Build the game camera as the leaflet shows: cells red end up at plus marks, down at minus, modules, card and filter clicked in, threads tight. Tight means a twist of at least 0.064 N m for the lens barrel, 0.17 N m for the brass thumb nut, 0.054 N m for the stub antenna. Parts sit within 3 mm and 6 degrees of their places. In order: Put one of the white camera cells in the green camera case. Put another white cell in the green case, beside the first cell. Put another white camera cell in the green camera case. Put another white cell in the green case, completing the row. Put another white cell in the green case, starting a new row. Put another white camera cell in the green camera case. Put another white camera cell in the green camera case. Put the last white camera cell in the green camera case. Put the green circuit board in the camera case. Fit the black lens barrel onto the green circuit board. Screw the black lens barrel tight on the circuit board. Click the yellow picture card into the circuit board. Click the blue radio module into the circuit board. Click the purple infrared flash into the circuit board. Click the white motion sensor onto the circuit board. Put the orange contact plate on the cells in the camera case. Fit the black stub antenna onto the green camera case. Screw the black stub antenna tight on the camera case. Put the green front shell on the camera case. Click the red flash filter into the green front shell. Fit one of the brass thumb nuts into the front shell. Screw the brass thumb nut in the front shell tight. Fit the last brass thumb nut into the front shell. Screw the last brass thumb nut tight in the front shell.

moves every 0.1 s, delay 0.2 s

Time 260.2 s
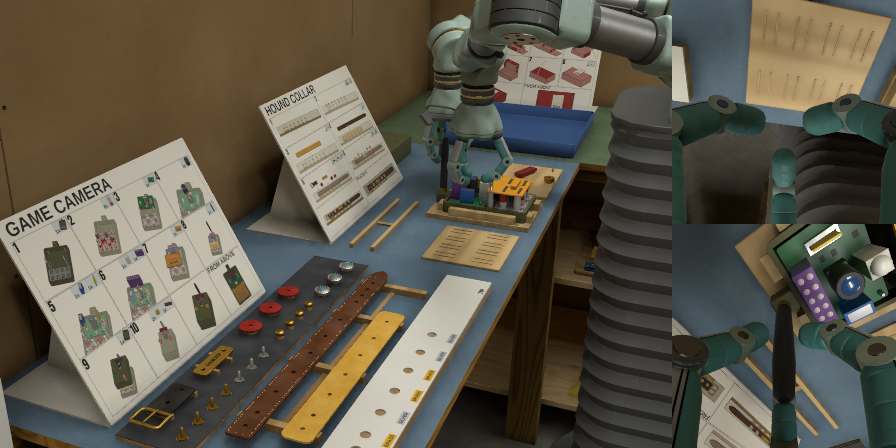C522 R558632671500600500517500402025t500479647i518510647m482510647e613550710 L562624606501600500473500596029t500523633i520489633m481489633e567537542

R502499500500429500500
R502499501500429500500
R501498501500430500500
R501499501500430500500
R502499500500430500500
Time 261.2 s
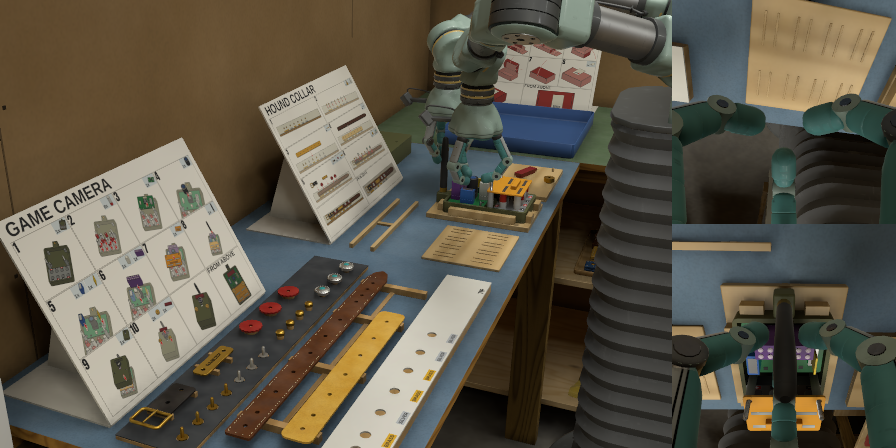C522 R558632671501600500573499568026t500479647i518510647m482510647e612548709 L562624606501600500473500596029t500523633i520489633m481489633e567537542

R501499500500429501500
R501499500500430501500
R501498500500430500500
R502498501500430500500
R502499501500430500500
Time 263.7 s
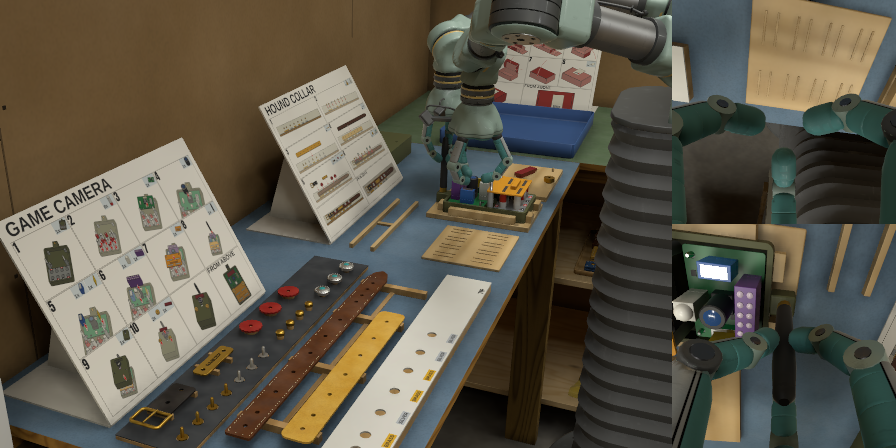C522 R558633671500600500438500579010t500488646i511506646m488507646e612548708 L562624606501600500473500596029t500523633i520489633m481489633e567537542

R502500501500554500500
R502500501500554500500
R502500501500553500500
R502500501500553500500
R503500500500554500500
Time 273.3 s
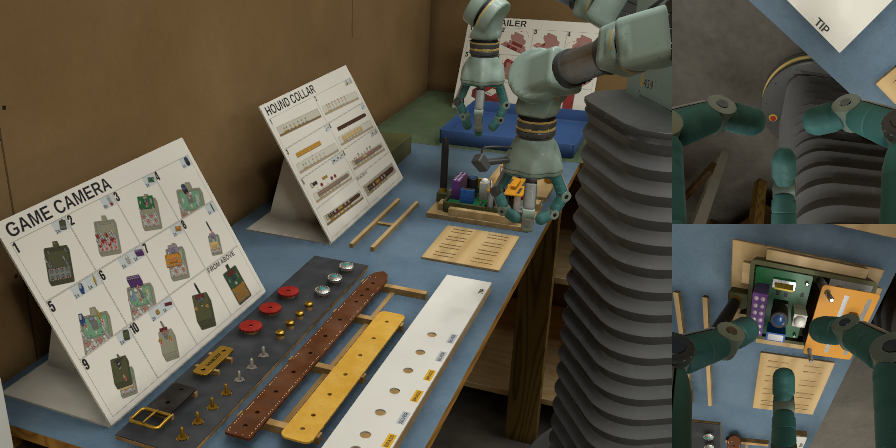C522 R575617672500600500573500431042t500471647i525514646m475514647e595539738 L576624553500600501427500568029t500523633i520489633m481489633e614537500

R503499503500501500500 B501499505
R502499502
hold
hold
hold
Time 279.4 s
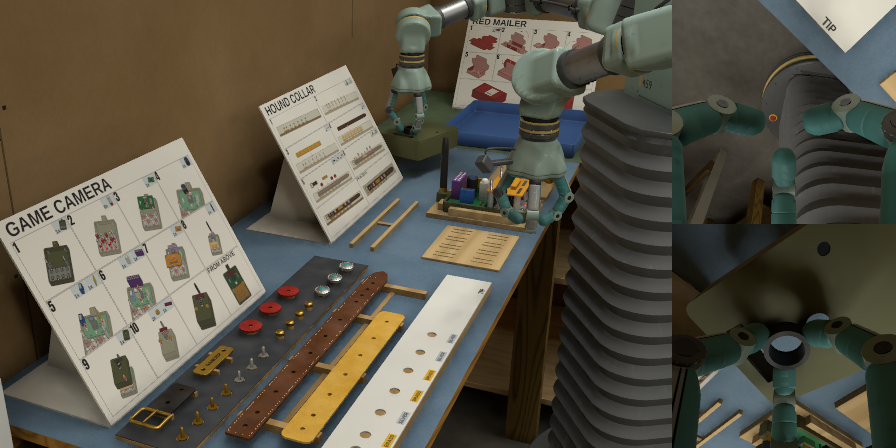C522 R546634730500600500598500479027t500480646i521512646m482511646e609557753 L577624552501600501426500567029t500523633i520489633m481489633e615537499

R543485467500524498500
R543485467500524499500
R543485466500524499500
R542485465500525498500
R541485464500525498500
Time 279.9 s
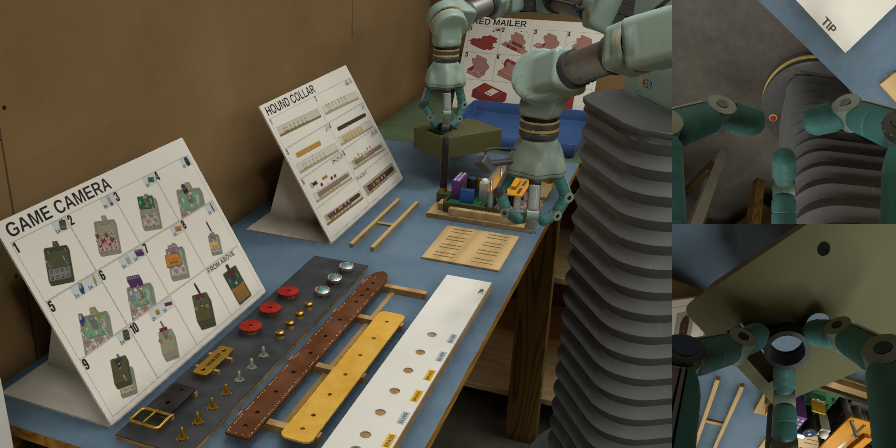C522 R564628715501600500584499446027t500480646i521511646m482511646e618557758 L577624552501600501426500567029t500523633i520489633m481489633e615537499

R540486463500525498500e495493497
R538486461500524498500
R536486459500524498500
R531486456500523498500
R524486454500522498500
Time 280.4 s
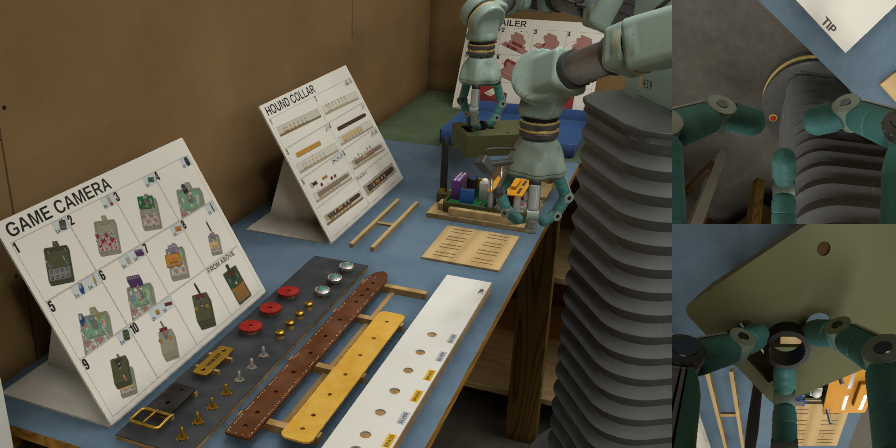C522 R581622699503600499559498419027t500480646i521511646m482511646e619556758 L577624552501600501426500567029t500523633i520489633m481489633e615537499

R511488453500520499500
R495491454500519499500
R481495457500518499500
R469498460500517498500t501512495i480490490e456492462
R466503464500514499500e461496463
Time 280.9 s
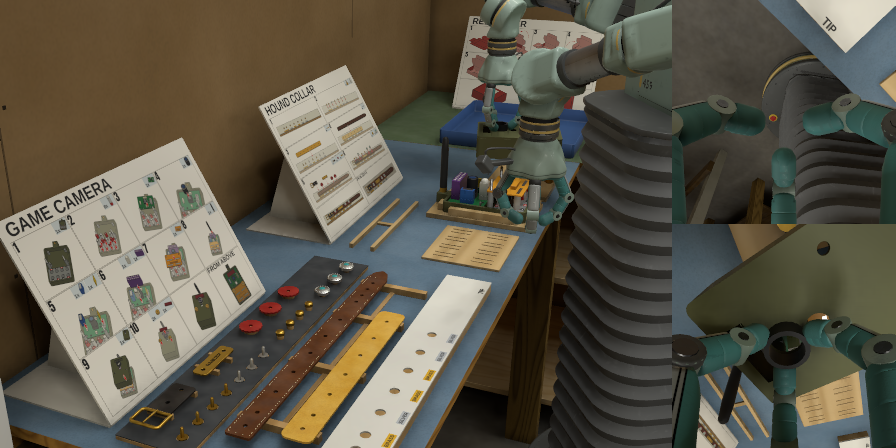C522 R587617679504600499531498405027t500480646i521511646m482511646e603551749 L577624552500600501426500567029t500523633i520489633m481489633e615537499

R468510470500512499500e468502469
R477516478500509500500e476508476
R488521488e485512485
R496519496
hold
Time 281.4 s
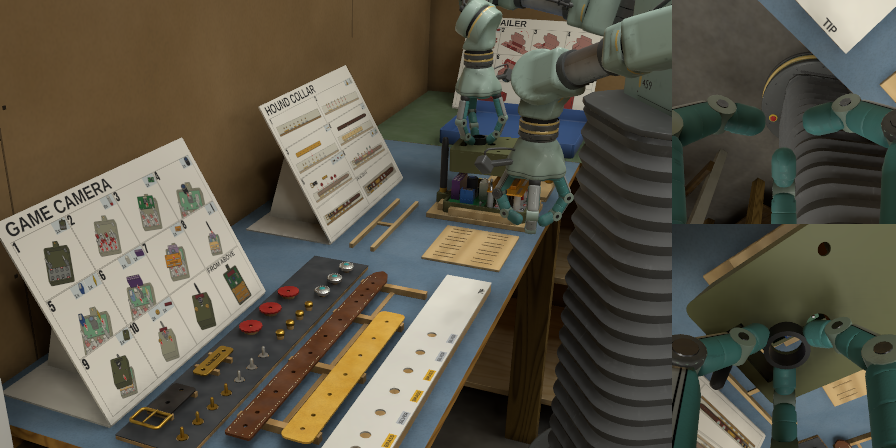C522 R573622665505600499511498401027t500480646i521512646m482511646e587550734 L577624551500600501426500567029t500523633i520489633m481489633e615537499

R501503500
hold
hold
hold
hold
hold
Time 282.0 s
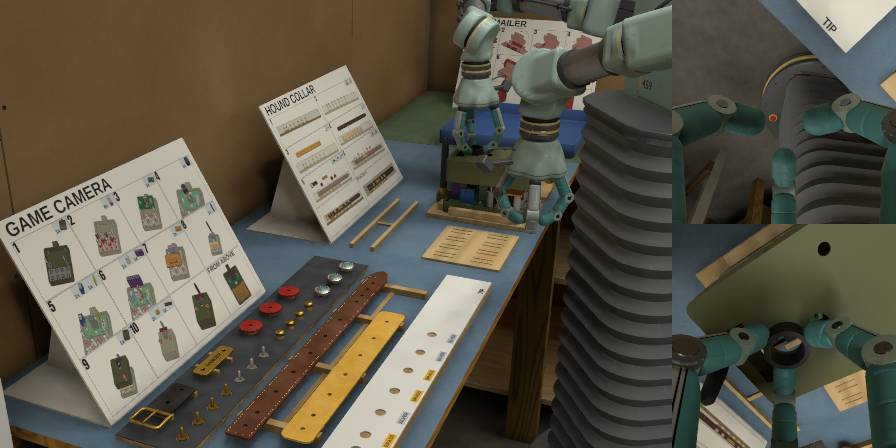C522 R573626665505600499511498401027t500480646i521512646m482511646e585553733 L577624551500600501426500567029t500523633i520489633m481489633e616537499

hold
R501498499
hold
Rt501512495i480489489m517493492
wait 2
R501499501
R501501502500500501500
R500502502500501502500
hold
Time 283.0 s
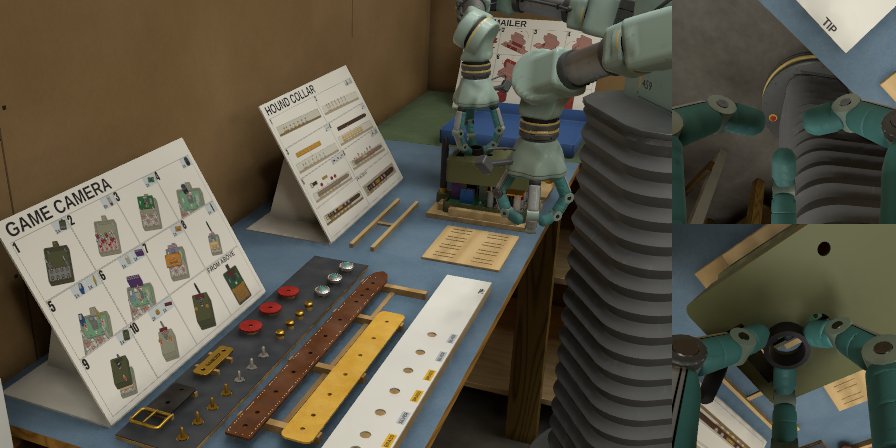C522 R572626665505600499511498401027t500480646i521512646m482511646e585553733 L577624551500600501426500567029t500523633i520489633m481489633e616537499

R501501501
R501502500
R502504500
R501504500
R501505500
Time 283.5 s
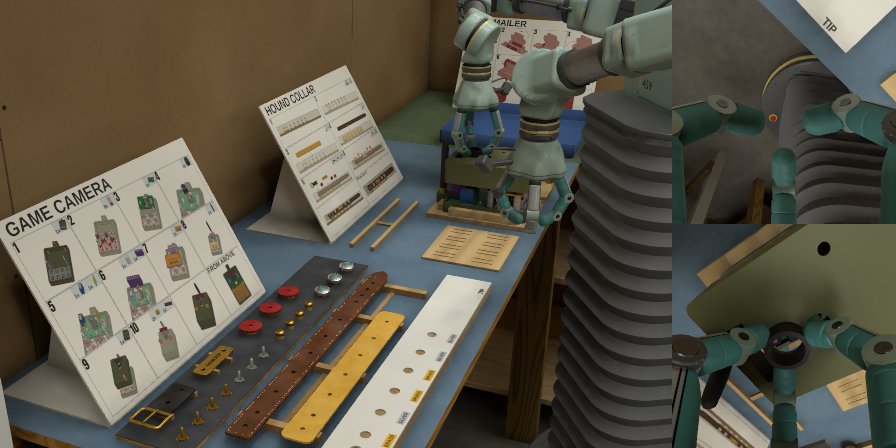C522 R572627665503600499510498401027t500480646i521512646m482511646e586554733 L577624551500600501426500567029t500523633i520489633m481489633e616537499

R501505500
R501505500
R501504500
R501504500t501511495
R502505500
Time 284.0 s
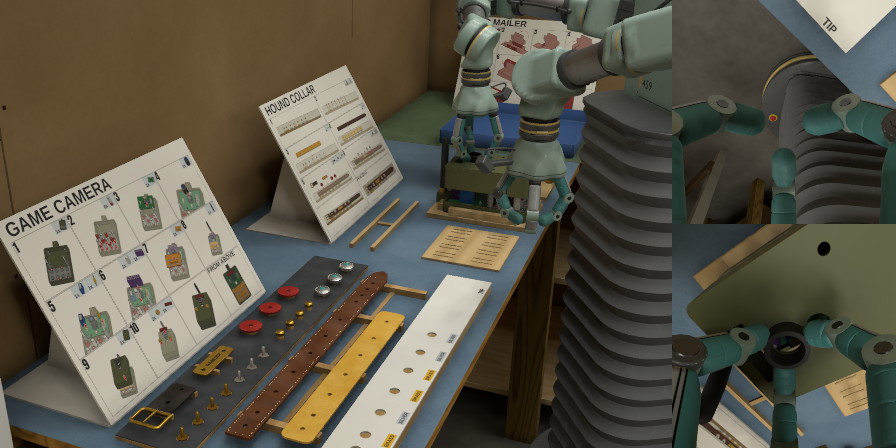C522 R572630665503600499510499401027t500480646i521512646m482511646e585556733 L577624551500600501426500567029t500523633i520489633m481489633e616537499

R502505500
R502505500
R501505500
R501505500
R501505499
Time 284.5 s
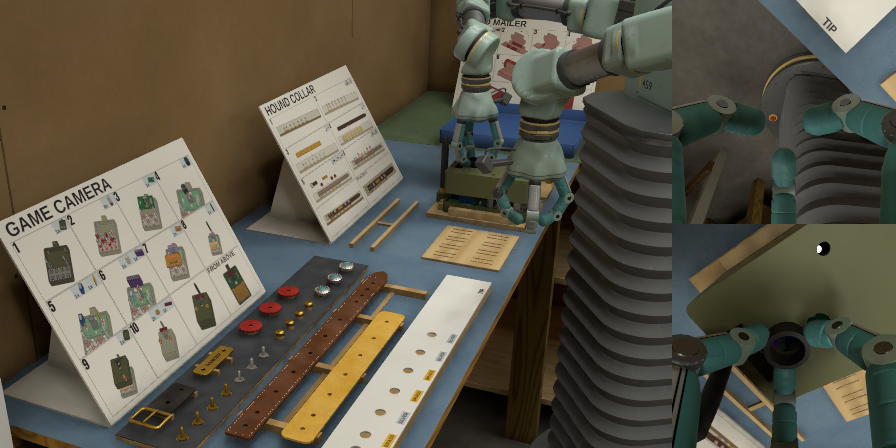C522 R572633665503600499510499401027t500480646i521512646m482511646e585557733 L577624551500600501426500567029t500523633i520489633m481489633e616537499

R501505499
R501505500
R501505500
R502505500
R502505500
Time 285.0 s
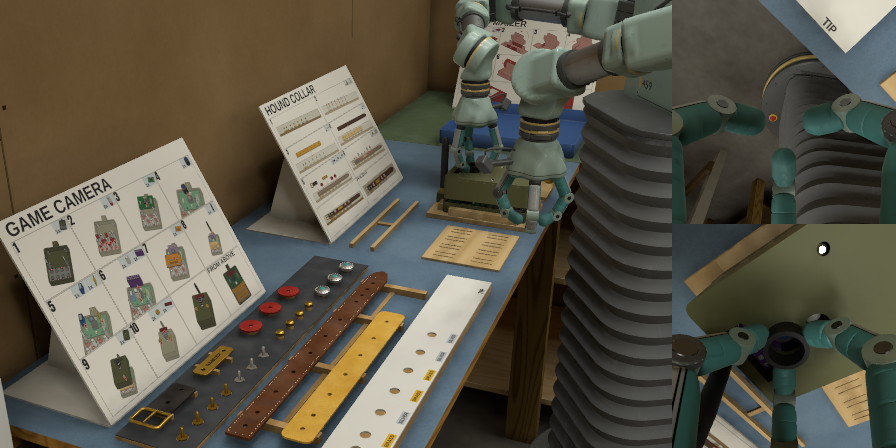C522 R572636665503600499510498401027t500480646i520512646m482511646e584559732 L577624551500600501426500567029t500523633i520489633m481489633e616537499

R502504500
hold
R501498500t501511496i480490490m516494493
hold
hold
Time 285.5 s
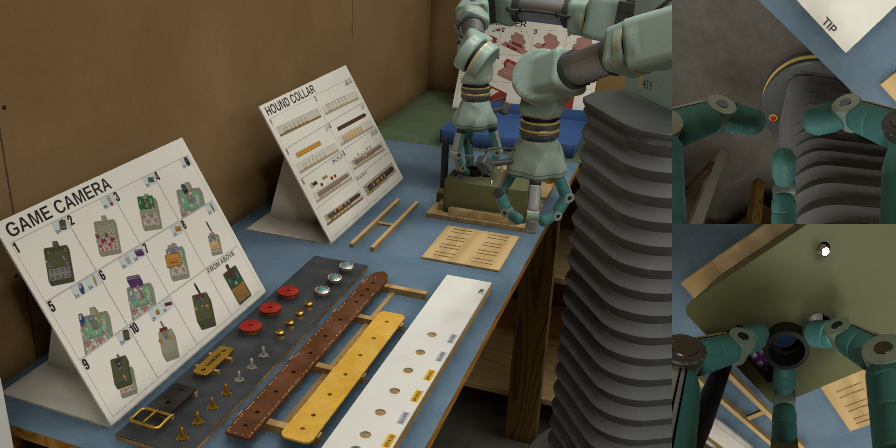C522 R572638665502600499510499401027t500480646i520512646m482511646e584560732 L577624551500600501426500567029t500523633i520489633m481489633e616537499

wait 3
R502499500t501507497i487493494m510496496
Rt500501499i498499499m502499499
Rt500499500i501501500m499501500
Rt500497500i502501500m498501500
Rt500497500i503502500m497502500
Rt500497500
Rt500497500m498502500
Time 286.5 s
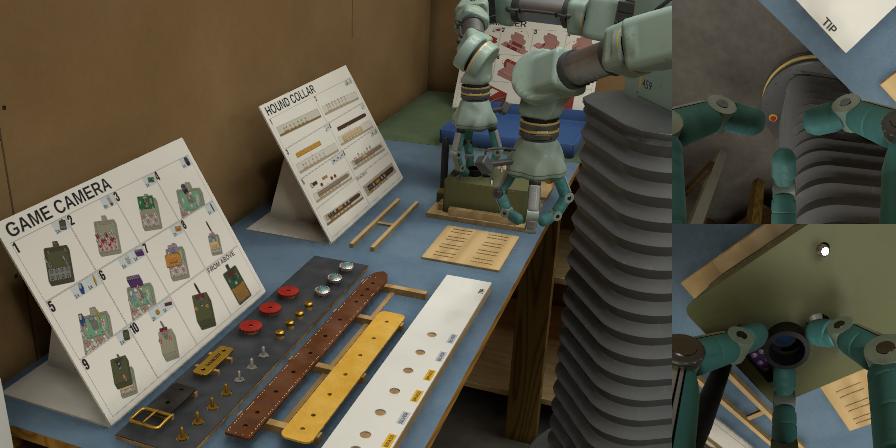C522 R572638665503600499510498401031t500478646i522513647m480512646e584560732 L577624551500600501426500567029t500523633i520489633m481489633e616537499

Ri499500500m498502500
R501495500500499500500i499499500
R501484501500497500500t500499500
R501473502500491501500t500492500i505503500m493503500
R503468505499481501500t500488500i509505500m490505500
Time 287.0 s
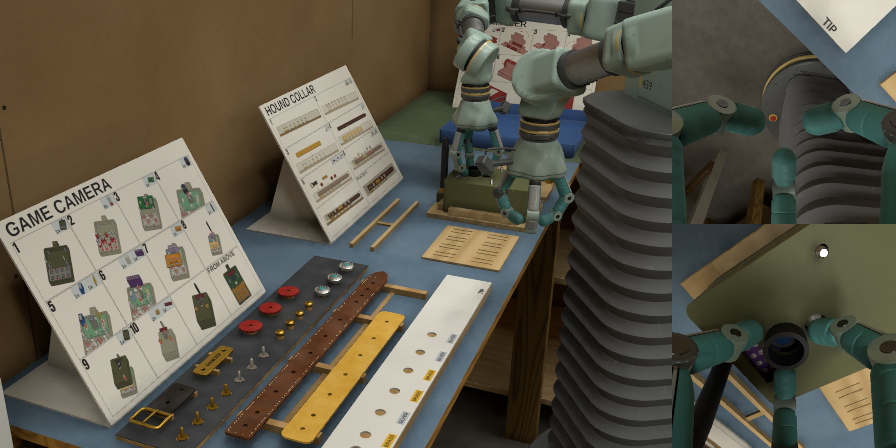C522 R572637665503600499511498401037t500474646i523514647m478514646e584560732 L577624551500600501426500567029t500523633i520489633m481489633e616537499

R506467509499470502500i509505500
R508468513500461502500
R508469515500459502500
R509472515501464501500
R507477513501473501500e513483509
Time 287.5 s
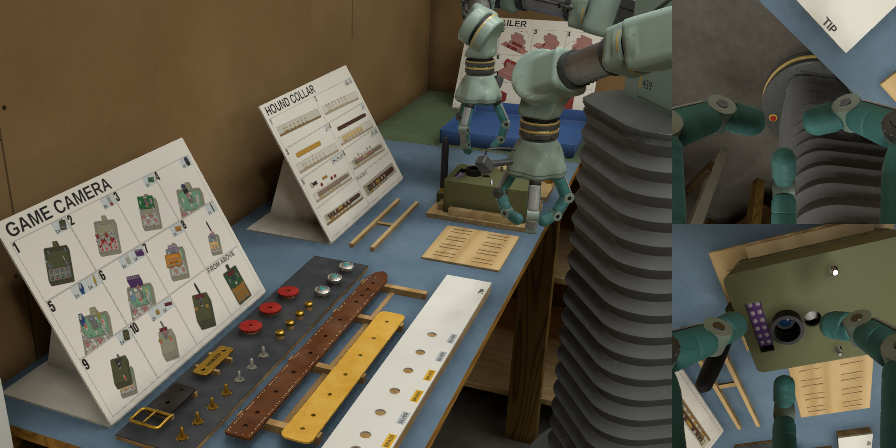C522 R574624669501600499547498412059t500463646i532519647m468519646e588552736 L577624551500600501426500567029t500523633i520489633m481489633e616537499

R505486508501484500500e507488504
hold
hold
hold
hold
